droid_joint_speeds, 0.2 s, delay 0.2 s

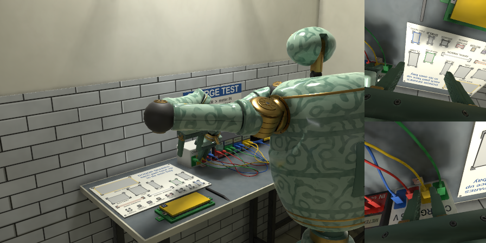R joints 102 -21 -114 62 -127 75 -118, 544 169 53, 46 6 -89, -14 99 0, 20. L joints 129 78 -116 139 -130 97 -140, 402 316 153, 28 4 -96, -14 99 0, 81. Torso joints 259. Base. Camera -691 953 604, 84 -47 -26, -49 -87 -3

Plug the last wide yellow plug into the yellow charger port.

[0.19, 0.10, 0.20, 0.24, -0.01, 0.26, -0.08, 0.78, 0.03, 0.00, 0.02, 0.01, 0.01, 0.03, -0.01, 0.27, -0.008, 0.000, 0.000, 0.00]
